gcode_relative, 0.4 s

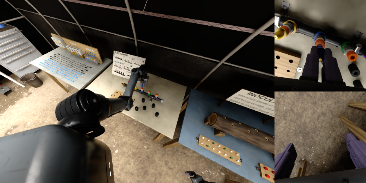R 469 -163 925, 0 0 -100, 0 100 0, 94. L 407 630 980, 0 0 -100, 83 -56 0, 12. Base. Head 73 55. Camera 181 69 1720, 16 55 -82, 96 -29 0

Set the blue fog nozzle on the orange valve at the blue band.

T2 G91 G1 X0.5 Y1.1 Z-16.9 A0.0 B0.0 C0.0 S0.4
